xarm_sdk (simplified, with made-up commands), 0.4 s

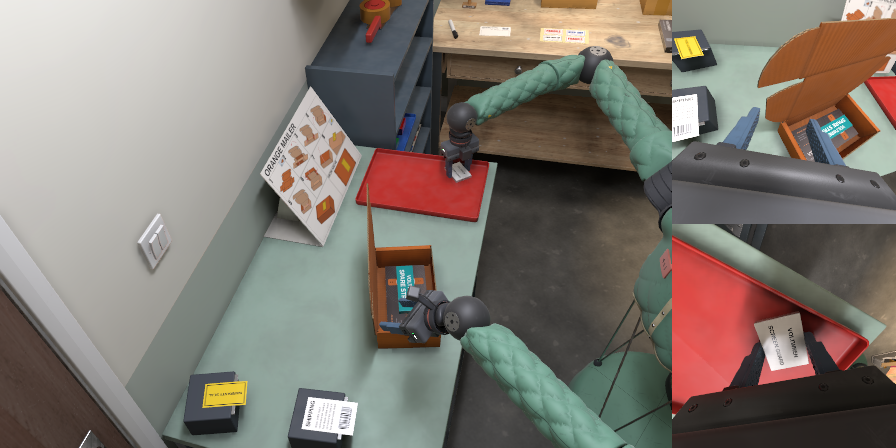R 605 -533 19, 0 0 -100, -91 -41 0, 55. L 821 157 219, 66 -47 -59, -58 -81 1, 66. Base. Camera 817 922 1320, 10 -69 -72, -99 -4 -10
right.set_servo_cartesian([604.6, -533.3, 18.9, 179.8, 0.0, -65.6])
right.set_gripper_position(429)
left.set_servo_cartesian([820.7, 156.7, 219.2, 179.3, -54.2, -34.9])
left.set_gripper_position(507)
base.move(0.0, 0.0, 0.0)

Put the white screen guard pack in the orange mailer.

right.set_servo_cartesian([605.1, -532.6, 63.2, 179.8, 0.1, -65.6])
right.set_gripper_position(396)
left.set_servo_cartesian([820.9, 156.7, 219.0, 179.3, -54.2, -34.9])
